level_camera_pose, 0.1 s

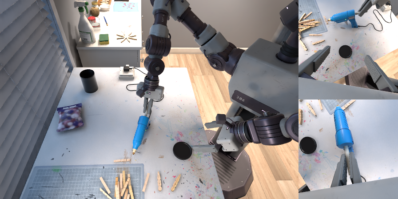R 6 639 505, -11 93 -36, -95 0 30, 9. L 211 561 342, -54 76 35, 55 0 84, 104. Camera 1484, 2 73 68, 100 -3 0
R501660376489593464405500530009 L553640336446576535555500584104

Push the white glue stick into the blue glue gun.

R501660376489593464405500530030
